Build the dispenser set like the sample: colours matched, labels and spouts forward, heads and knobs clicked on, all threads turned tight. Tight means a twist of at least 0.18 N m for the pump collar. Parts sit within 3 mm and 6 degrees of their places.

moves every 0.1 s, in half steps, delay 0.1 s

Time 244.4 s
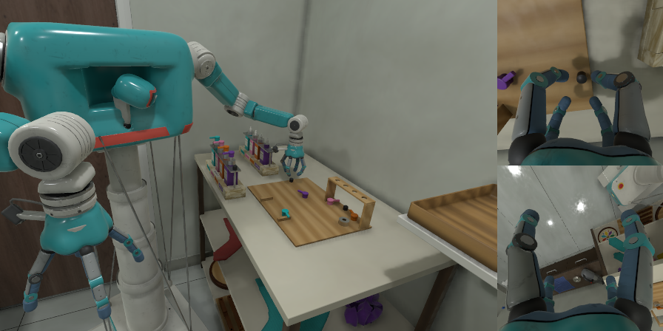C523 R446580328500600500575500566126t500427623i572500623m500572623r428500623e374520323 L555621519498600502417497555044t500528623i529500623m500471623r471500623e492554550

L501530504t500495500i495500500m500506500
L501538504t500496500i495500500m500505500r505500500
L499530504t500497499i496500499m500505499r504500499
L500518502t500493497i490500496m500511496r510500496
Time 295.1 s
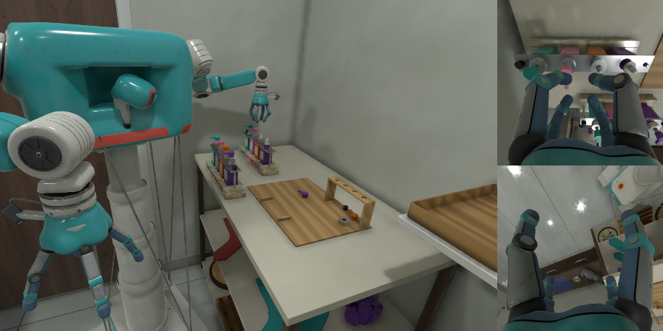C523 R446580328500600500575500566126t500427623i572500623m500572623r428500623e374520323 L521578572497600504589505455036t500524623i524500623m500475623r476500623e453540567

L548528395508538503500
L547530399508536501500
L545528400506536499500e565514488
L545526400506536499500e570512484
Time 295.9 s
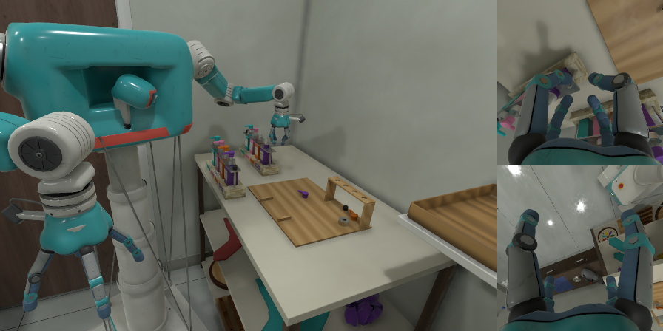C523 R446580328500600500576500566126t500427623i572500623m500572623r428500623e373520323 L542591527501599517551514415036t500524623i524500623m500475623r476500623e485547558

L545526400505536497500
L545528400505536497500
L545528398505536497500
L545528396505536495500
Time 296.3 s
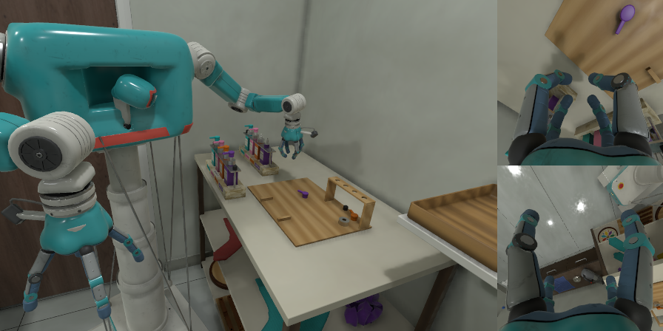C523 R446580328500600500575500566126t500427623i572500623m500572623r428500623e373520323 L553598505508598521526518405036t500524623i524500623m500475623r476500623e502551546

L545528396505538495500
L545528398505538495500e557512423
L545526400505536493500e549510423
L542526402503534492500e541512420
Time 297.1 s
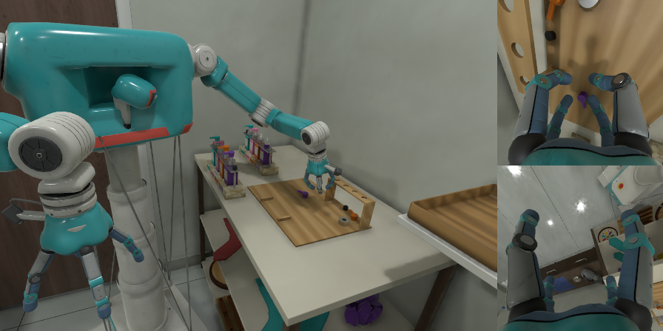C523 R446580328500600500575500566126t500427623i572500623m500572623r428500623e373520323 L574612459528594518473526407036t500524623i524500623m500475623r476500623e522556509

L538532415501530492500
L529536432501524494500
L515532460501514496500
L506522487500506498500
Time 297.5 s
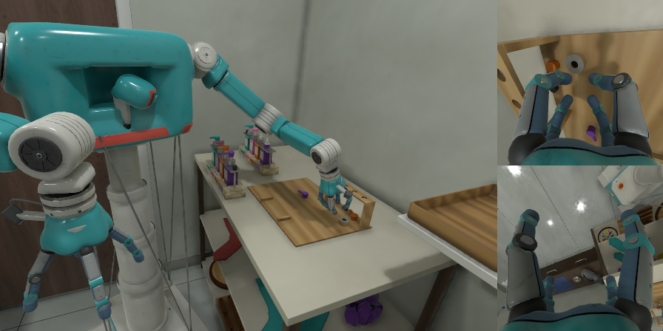C523 R446580328500600500575500566126t500427623i572500623m500572623r428500623e373520323 L582619442535593513455529415036t500524623i524500623m500475623r476500623e523558494

L500510498
hold
hold
hold
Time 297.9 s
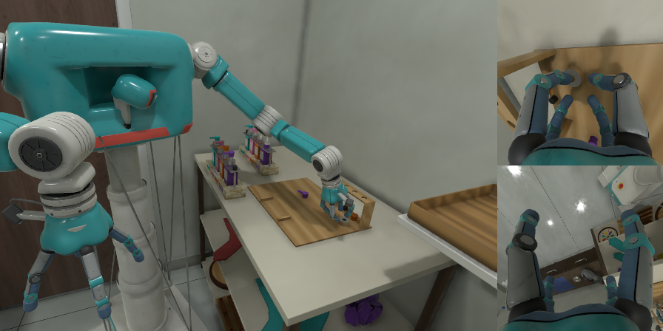C523 R446580328500600500575500566126t500427623i572500623m500572623r428500623e374520323 L583622441536593513454529416036t500524623i524500623m500475623r476500623e523558493

Lt500497500i496500500m500504500r503500500
Lt500496500m500505500r504500500
Li496500500m500505500
Lt500496500i495500500m500505500r504500500
Lt500496500i495500500m500505500r504500500
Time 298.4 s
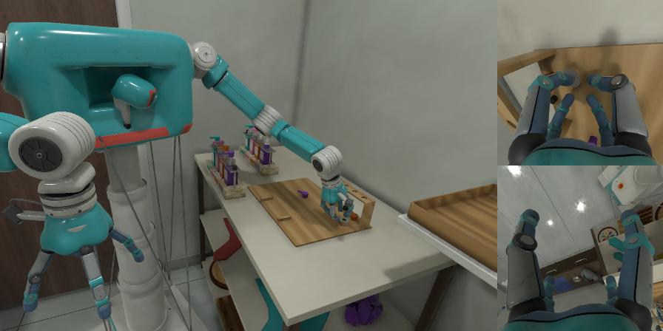C523 R446580328500600500575500566126t500427623i572500623m500572623r428500623e374520323 L583622441536593513454529416028t500521623i520500623m500480623r479500623e523558493

Lt500496500m500505500r504500500
Lt500496500i495500500m500505500r504500500
Lt500496500i495500500m500505500r504500500
Lt500496500i495500500m500505500r504500500
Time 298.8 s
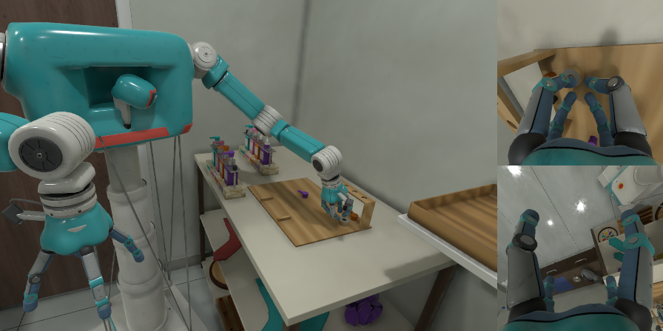C523 R446580328500600500575500566126t500427623i572500623m500572623r428500623e374520323 L583622441536593513454529416018t500516623i515500623m500485623r483500623e523558493

Lt500496500i495500500m500506500r504500500
Lt500496500i495500500m500506500r504500500
Lt500496500i495500500m500506500r505500500
Lt500496500i495500499m500506499r505500500
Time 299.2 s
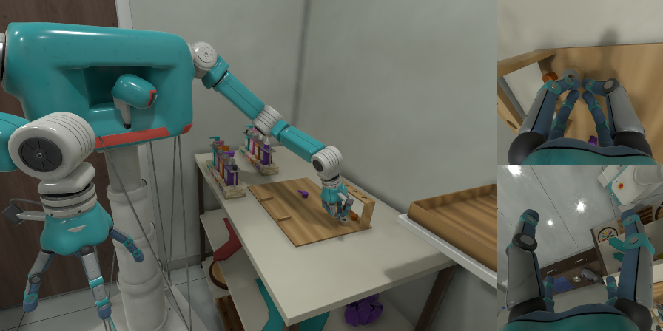C523 R446580328500600500575500566126t500427623i572500623m500572623r428500623e374520323 L583622441536593513454529416007t500511623i510500623m500491624r487500623e523558493

Lt500496500i494500499m500506499r505500500
Lt500496500i494500499m500505499r505500500
Lt500495500r505500500
Lt500495500i495500499r506500500
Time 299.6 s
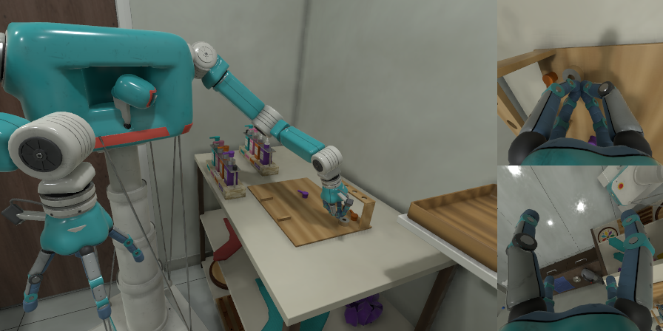C523 R446580328500600500575500566126t500427623i572500623m500572623r428500623e374520323 L583622441536593513454529416001t500508624i508500625m500493625r491500624e523558493

Lt500497498i493500496m500508496r506500497
Lt500495497i490500495m500510495r509500495
L500496502t500494497i489500495r509500495
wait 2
Li490500495
Lt500495497i491500495m500509495r508500496
hold
L502498502m500508495
L508500503
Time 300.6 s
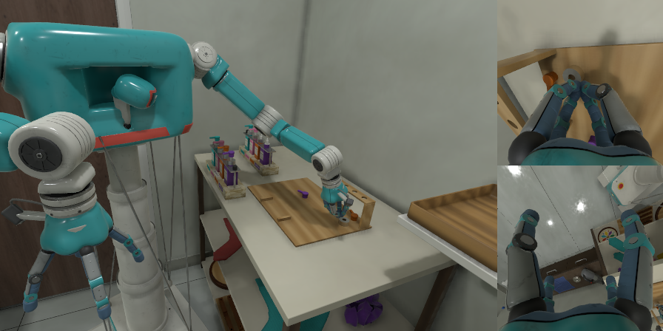C523 R446580328500600500575500566126t500427623i572500623m500572623r428500623e374520323 L583622441536593513454529416000t500507624i507500625m500494625r492500624e523558493

L519504508498500500500
L529510509
L527512509t500496497m500508496
L519512506i492500495
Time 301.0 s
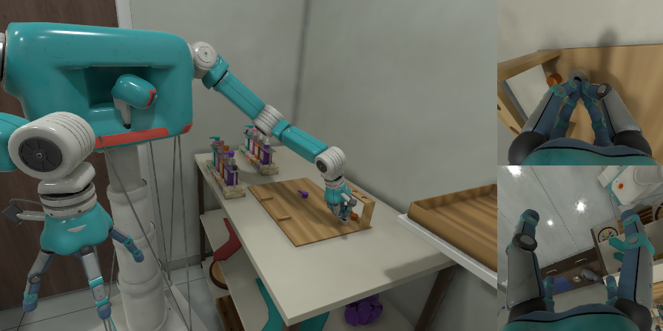C523 R446580328500600500575500566126t500427623i572500623m500572623r428500623e374520323 L588624443535593512454528416000t500507624i507500625m500494624r492500624e524557490

L509510506
L501506504
L491504506i492500496m500507496r507500496
L480502511
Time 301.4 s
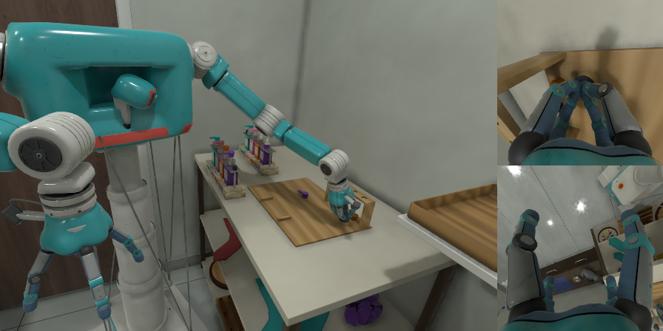C523 R446580328500600500575500566126t500427623i572500623m500572623r428500623e373520323 L589626443536593512454528416000t500507623i507500624m500493624r493500624e524557490

L471502515r506500497e494506533
L467502516
L467500514500500500500r505500497
L471500513i493500496m500507496
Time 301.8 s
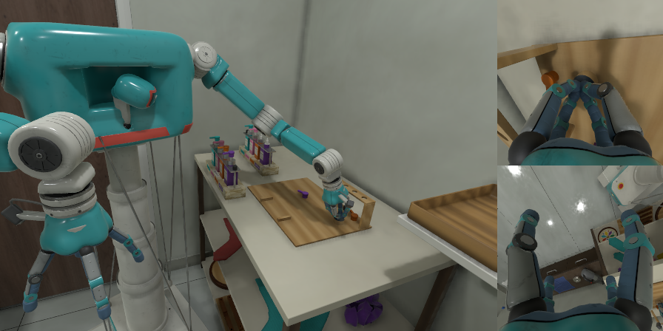C523 R446580328500600500575500566126t500427623i572500623m500572623r428500623e374520323 L584626446536593512454528416001t500507623i507500624m500493624r494500623e522559497

L480494509t500496498
L491486504
L498480502
L498482502
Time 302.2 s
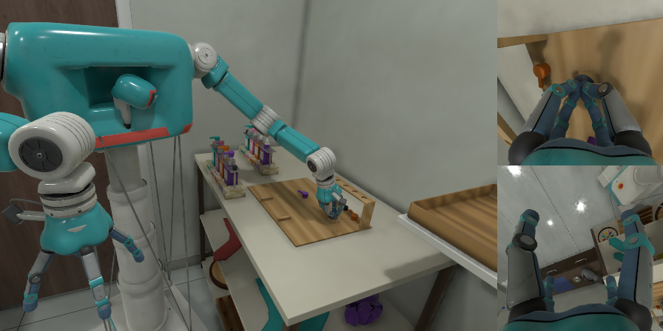C523 R446580328500600500575500566126t500427623i572500623m500572623r428500623e374520323 L581624447536593512454528416000t500507623i507500624m500493624r493500624e522559499

L498488502m500506496
hold
hold
hold
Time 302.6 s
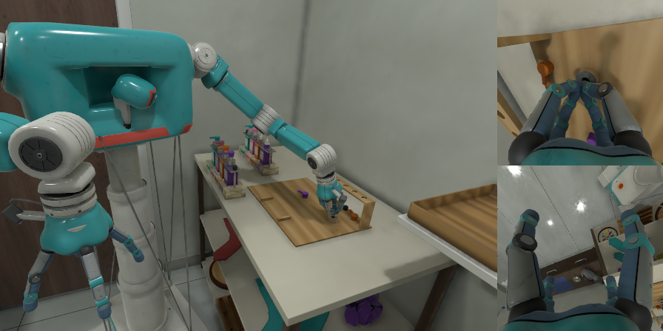C523 R446580328500600500575500566126t500427623i572500623m500572623r428500623e374520323 L580623447536593512454528416001t500507623i507500624m500493623r493500623e522559500

L500488502500500502500t500499498i496500497m500503497r503500497
L500478502499498506500t500510500i509500500m500491500r491500500
L502470502494492521500t500522500i522500500m500478500r479500500
L500470502489486537500t500524500i526500500m500474500r476500500
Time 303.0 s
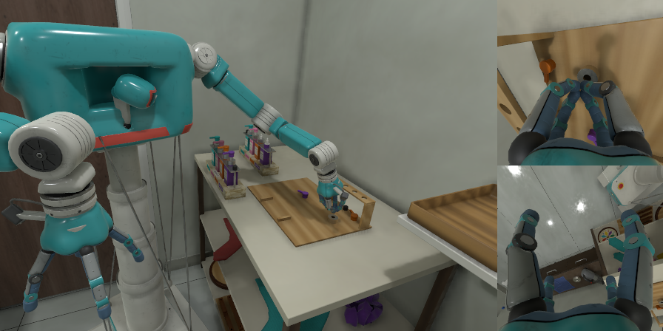C523 R446580328500600500575500566126t500427623i572500623m500572623r428500623e374520323 L580619447528595511455523414015t500515623i513500623m500487623r487500623e524557499

L500484500486484542500i520500500m500479500
L500504500485486540500m500489500
L500514500489490526500t500502500m500496500r496500500
L498516502496496511500i501500499
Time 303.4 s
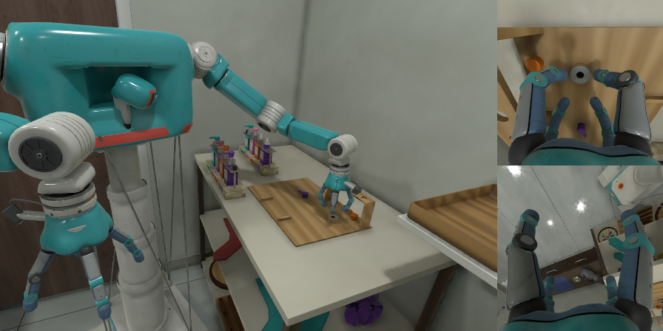C523 R446580328500600500575500566126t500427623i572500623m500572623r428500623e373520323 L580619447501600503461503408051t500532623i532500624m500468623r468500623e526554493

L498508502t500499500m500501500
Li499500500
hold
hold
L500508500t500499500i499500500m500501500r501500500
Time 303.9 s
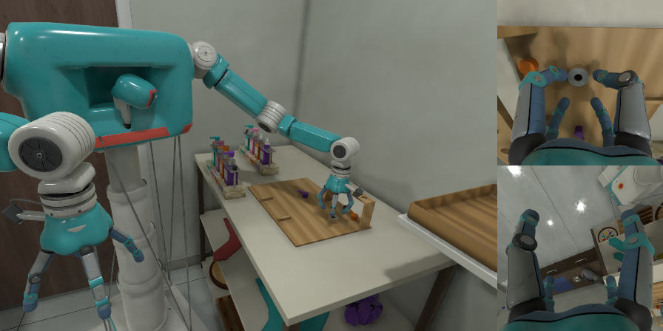C523 R446580328500600500575500566126t500427623i572500623m500572623r428500623e373520323 L580621447499600503461502408050t500532623i532500623m500468623r468500623e526554492

L502518500
L504530501500498500500
L504536501
L500530500
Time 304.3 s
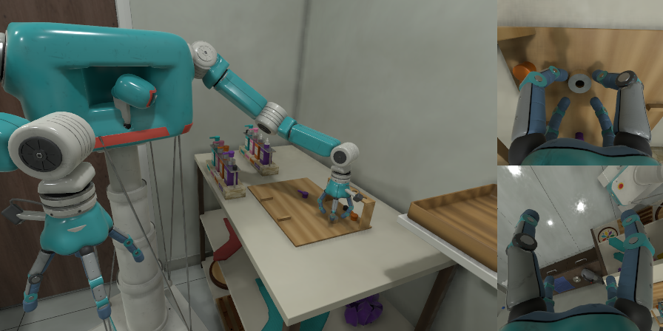C523 R446580328500600500575500566126t500427623i572500623m500572623r428500623e374520323 L580627447499600503462502408048t500531623i531500623m500469623r469500623e525555488

L500516502
L500506500
hold
hold
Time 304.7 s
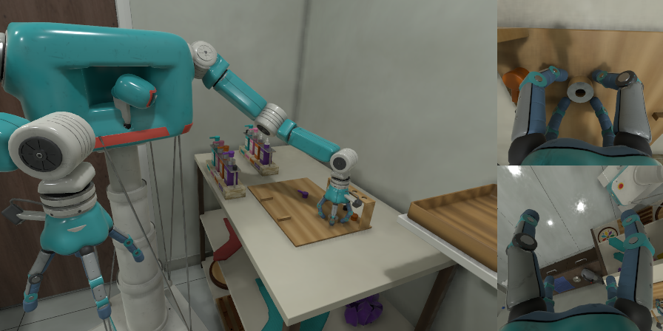C523 R446580328500600500575500566126t500427623i572500623m500572623r428500623e374520323 L581630447499600503462502408048t500531623i531500623m500469623r469500623e525555486

hold
Lt500496500i495500500m500505500r504500500
hold
Lt500496500i495500500m500505500r504500500
Lt500496500i495500500m500505500r504500500
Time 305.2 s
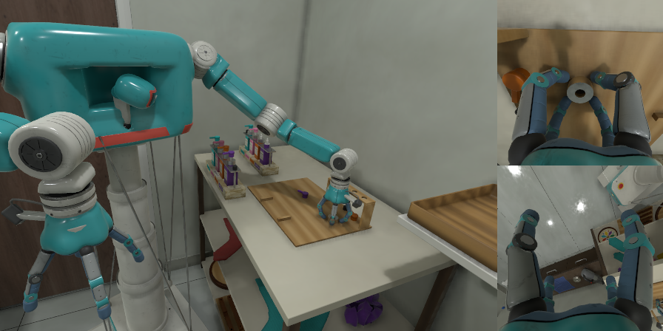C523 R446580328500600500575500566126t500427623i572500623m500572623r428500623e374520323 L581630447499600503462502408039t500527623i527500623m500474623r473500623e525555486

Lt500496500i495500500m500505500r504500500
Lt500496500i495500500m500505500r504500500
Lt500496500i495500500m500505500r504500500
Lt500496500i495500500m500505500r504500500
Lt500501500i499500500m500500499r505500500
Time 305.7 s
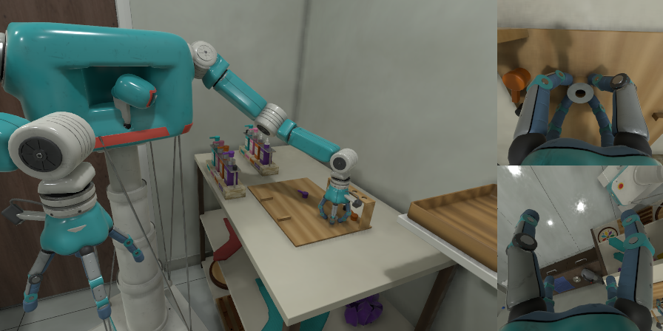C523 R446580328500600500575500566126t500427623i572500623m500572623r428500623e374520323 L581630447499600503462502408031t500523623i522500624m500478624r477500623e525555486

Lt500497499i495500498m500505498r504500499
Lt500492496i488500494m500512494r511500495
Lt500487495i481500491m500519492r516500492
L498488502t500487494i481500490m500519491r517500491
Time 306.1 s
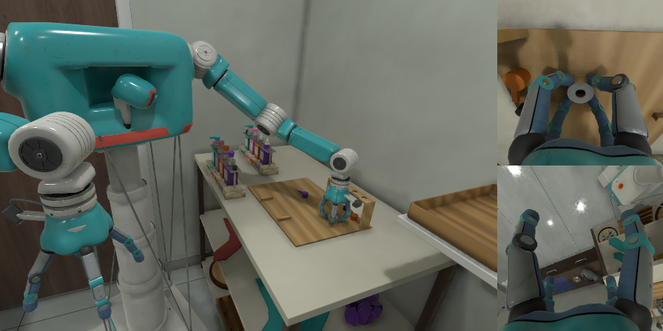C523 R446580328500600500575500566126t500427623i572500623m500572623r428500623e374520323 L581630447499600503462502408029t500522623i521500623m500479623r478500623e525555486

L498472502i482500491m500518492
L499442504
L499408504e517478540
L493396517500496500500
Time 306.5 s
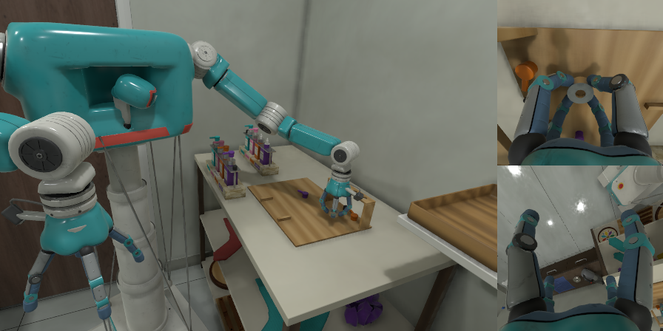C523 R446580328500600500575500566126t500427623i572500623m500572623r428500623e374520323 L581618447499600503462502408028t500521622i521500623m500479623r479500622e527553492

L479408539500488500500
L466432565500478502500
L457454590500470502500
L448468604500464500500
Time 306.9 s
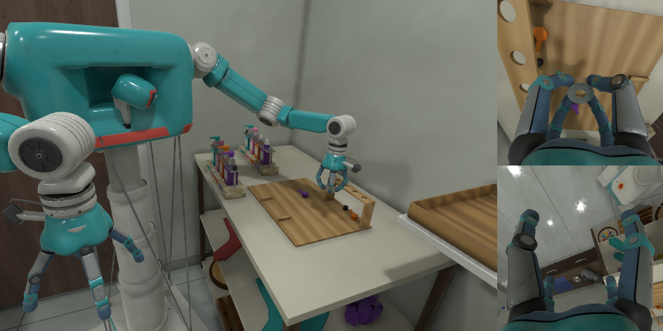C523 R446580328500600500575500566126t500427623i572500623m500572623r428500623e374520323 L574603460499600503477502403028t500521622i521500623m500479623r479500622e525552511

L445470610500462500500
L446470608500464502500
L446472606500464502500e446488598
L448474604500464502500e441484591
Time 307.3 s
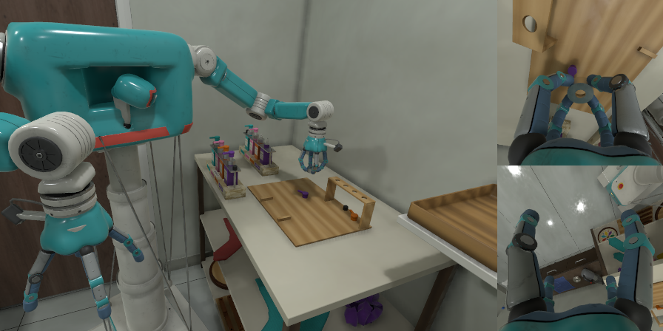C523 R446580328500600500575500566126t500427623i572500623m500572623r428500623e374520323 L562597483499600502505502400028t500521622i521500623m500479623r479500622e513551535

L448474604502464500500
L448474604502464500500
L446476604500464502500
L448474606500462502500
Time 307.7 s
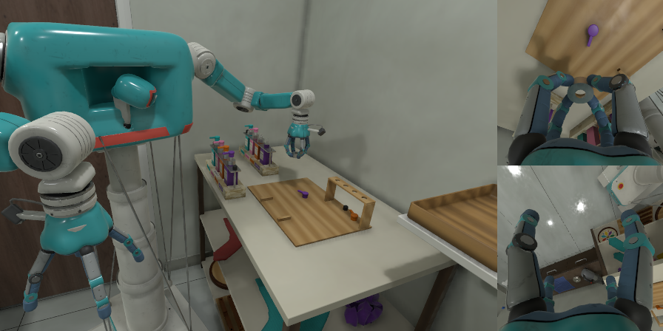C523 R446580328500600500575500566126t500427623i572500623m500572623r428500623e374520323 L551591506498600502532502405028t500521622i521500623m500479623r479500622e497548552

L447474610502462500500
L445474610502462500500
L446474606500464500500
L448474604500464500500e415480533
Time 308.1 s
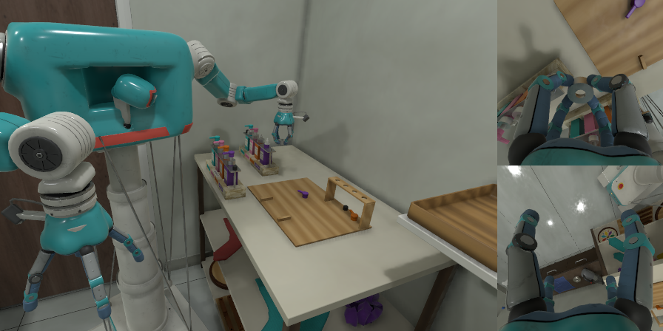C523 R446580328500600500575500566126t500427623i572500623m500572623r428500623e374520323 L539586530498600501558502419028t500521622i521500623m500479623r479500622e477546562

L450474605502464500500
L455486593502468500500
L464506573502474500500
L477520547500484500500
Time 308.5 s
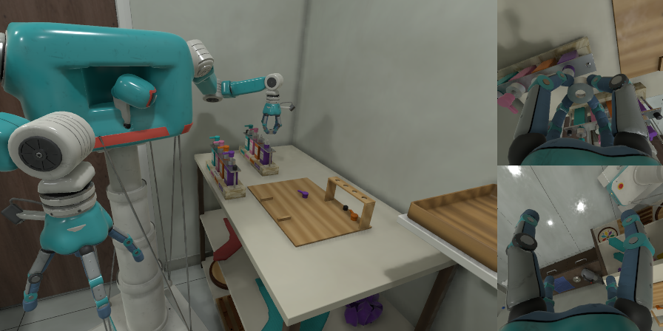C523 R446580328500600500575500566126t500427623i572500623m500572623r428500623e374520323 L529583550498600501576502435028t500521622i521500623m500479623r479500622e461543566

L490526521500494500500
L497520506
L500508500
hold
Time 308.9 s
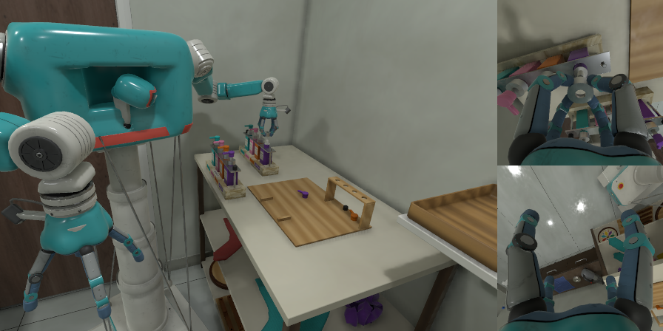C523 R446580328500600500575500566126t500427623i572500623m500572623r428500623e374520323 L528588552498600501578502437028t500521622i521500623m500479623r479500622e458544565

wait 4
L500498500
hold
L500498500
hold
L500498500
L500504500
L502512500
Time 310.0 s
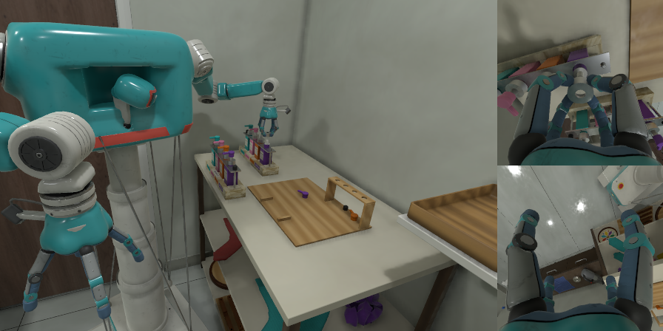C523 R446580328500600500575500566126t500427623i572500623m500572623r428500623e374520323 L528588552498600501578502437028t500521622i521500623m500479623r479500622e459544565

L502522500
L502530500500500502500
L500528502
L500524500
